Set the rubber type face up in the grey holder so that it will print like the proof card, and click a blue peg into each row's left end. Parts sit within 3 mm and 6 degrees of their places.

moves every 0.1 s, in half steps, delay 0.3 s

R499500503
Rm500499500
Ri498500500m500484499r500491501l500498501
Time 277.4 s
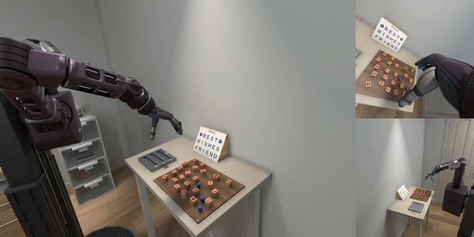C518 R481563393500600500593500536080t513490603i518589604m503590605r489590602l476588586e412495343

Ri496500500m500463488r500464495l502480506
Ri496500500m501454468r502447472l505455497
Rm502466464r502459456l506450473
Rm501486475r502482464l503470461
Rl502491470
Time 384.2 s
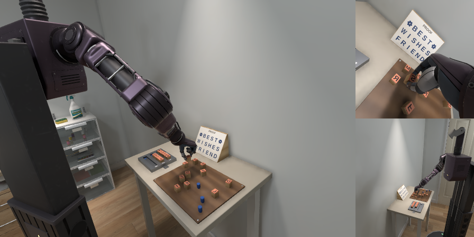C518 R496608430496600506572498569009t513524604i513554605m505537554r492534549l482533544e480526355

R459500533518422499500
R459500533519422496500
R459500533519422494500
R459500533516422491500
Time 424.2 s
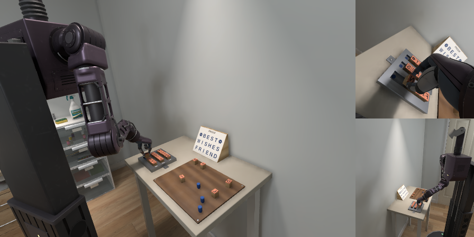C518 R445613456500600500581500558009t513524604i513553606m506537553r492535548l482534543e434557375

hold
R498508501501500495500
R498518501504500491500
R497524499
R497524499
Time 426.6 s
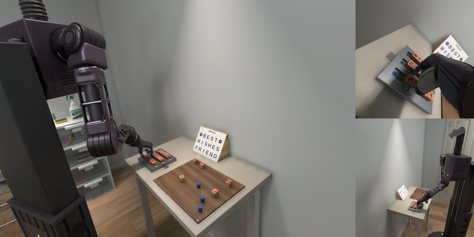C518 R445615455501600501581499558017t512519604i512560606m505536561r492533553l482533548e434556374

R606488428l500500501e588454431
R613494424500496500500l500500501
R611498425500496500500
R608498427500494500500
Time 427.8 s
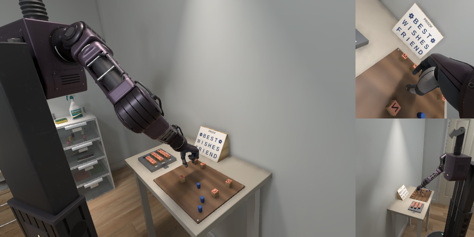C518 R509610411500600500575500566017t512519604i512560606m505536562r492533555l482532550e476523347

R596516434
R570512453499498498500
R540508473
R515502489
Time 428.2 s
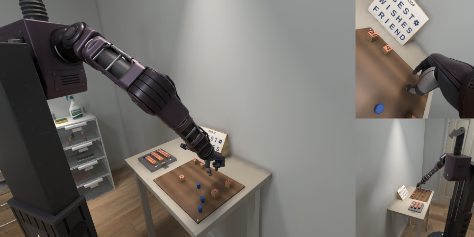C518 R528613397499600500573500568017t512519604i512560606m505536562r492533555l482533550e484517352

hold
hold
hold
hold
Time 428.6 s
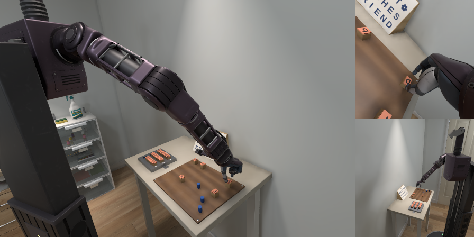C518 R536615392500600500573500569017t512519604i512560606m505536562r492533555l482533550e486518355

hold
R497498502
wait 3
R498508501
R498516501t500505500i500493500
R498518504
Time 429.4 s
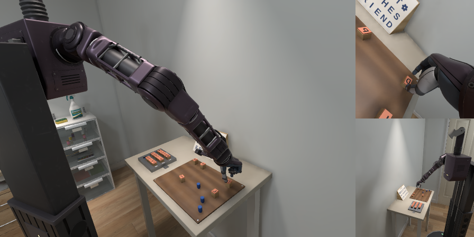C518 R536615392500600500573500568017t512519604i512560606m505536562r492533555l482533550e486518355

R498516504t500505500i500492499
R498512501t500504500i501492499
Rt501503499i501494498
R498502501t501508497i501491497m500500498r500501499l500501499
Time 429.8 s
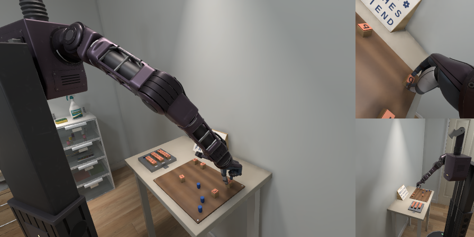C518 R536618392500600500573500568010t512522605i512555606m505536562r492533555l482533550e485521357

R498502501t501514496i502488496m500500497r500500497l501500498
Rl501500498
R498498501m500500497r500500498l501500498
R497486502t501512497r500500498l500500498
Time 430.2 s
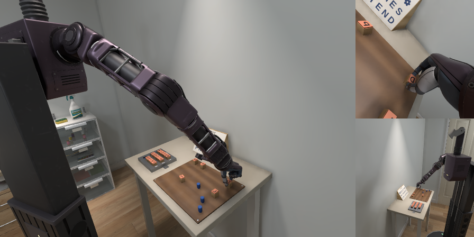C518 R536619392500600500573500568009t513522604i513552605m505537560r492534553l482533548e485522358

R496472505t501512497m500500497r500500498l500500498
R478458515
R453454531m500500497r500500498l500500498
R421464555500502500500
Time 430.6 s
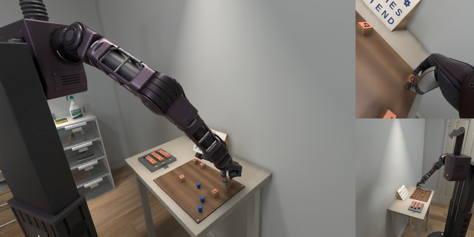C518 R535616393500600500573500568009t513523604i513552605m505537557r492533551l482533546e485519356

R397480573500504500500
R384492583500506500500m500501498r500501499l500501499e458536483
R381496586
R385498584500504500500
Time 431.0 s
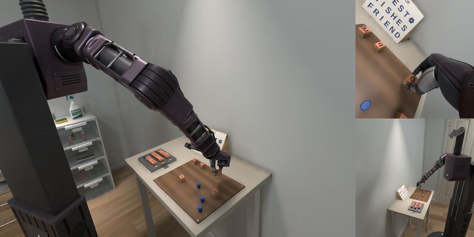C518 R522610402500600500574500567009t513523604i513552605m505537554r492533549l482533544e481517347

R383500585500504500500t502513497r499501499l500501499
R384502583500504500500
R382500584501504502500e438574536
R382500584501504502500e434572545
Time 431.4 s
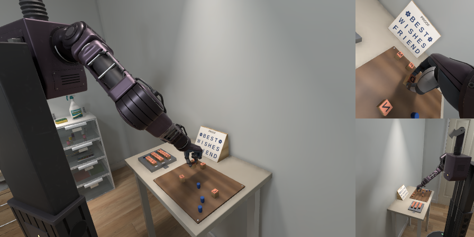C518 R498609419500600499576500565009t513523604i513552605m505538553r492534548l482534543e470529348

R384500583501504502500r500501499e429570552
R385502582500504500500e422566561
R382502584500504500500e416560571
R382506584500504500500e412550576
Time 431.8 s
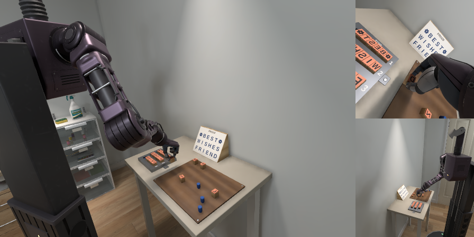C518 R470610439500600500579500562009t513523604i513553605m505538553r491535547l482535543e456545357

R389512580500504500500e416540575
R412514564e435526563
R441510543501502502500e458514543
R471506521500502500500e478504522
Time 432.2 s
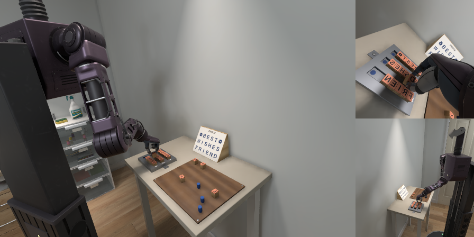C518 R450611454500600500580500560009t513523604i513553605m505538553r491536547l482535543e438556373

R490504506
R498502501500500500500
hold
hold
